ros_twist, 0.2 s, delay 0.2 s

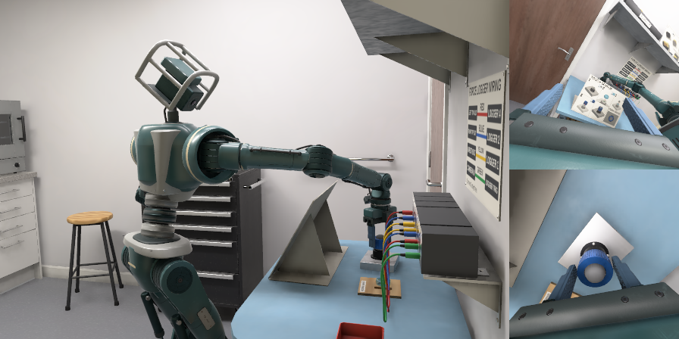R 558 -452 83, 0 0 -100, 99 -14 0, 64. L 406 259 392, 46 -89 -7, -81 -45 36, 110. Base. Camera -671 -1395 528, 59 80 -12, 80 -60 -3

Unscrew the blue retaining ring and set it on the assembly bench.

right_twist: {linear: {x: 0.000, y: 0.002, z: 0.000}, angular: {x: 0.00, y: 0.00, z: -1.99}}
right_gripper: {position: 0.064}
left_twist: {linear: {x: 0.000, y: 0.000, z: 0.000}, angular: {x: 0.00, y: 0.00, z: 0.00}}
left_gripper: {position: 0.110}
cmd_vel: {linear: {x: 0.000, y: 0.000}, angular: {z: 0.00}}
